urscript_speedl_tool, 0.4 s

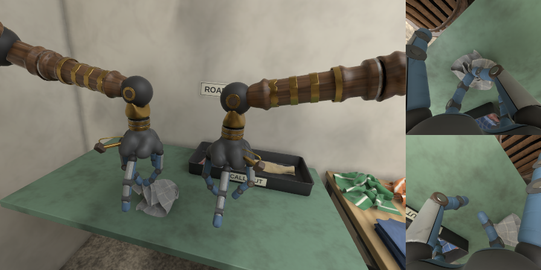R 91 376 505, 0 100 0, -97 0 25, 35, tips 0 -28 179, 144 0 159, 0 27 179, -146 0 157. L -169 380 543, 0 100 0, -99 0 11, 0, tips 0 9 177, 116 0 177, 1 -11 176, -115 0 177. Base. Camera 485, 2 36 93, 100 -6 0

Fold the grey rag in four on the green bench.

speedl(in_tool([0.000, 0.000, 0.000, 0.00, 0.00, 0.00]), a=5) # right
rq_move(208) # right
set_thumb([0.000, 0.000, 0.000]) # right
set_index([0.000, 0.000, 0.000]) # right
set_middle([0.000, 0.000, 0.000]) # right
set_ring([0.000, 0.000, 0.000]) # right
speedl(in_tool([-0.024, -0.006, -0.114, -0.02, 0.00, 0.04]), a=5) # left
rq_move(255) # left
set_thumb([0.000, 0.000, 0.000]) # left
set_index([0.000, 0.000, 0.000]) # left
set_middle([0.000, 0.000, 0.000]) # left
set_ring([0.000, 0.000, 0.000]) # left
set_base([0.000, 0.000, 0.000])
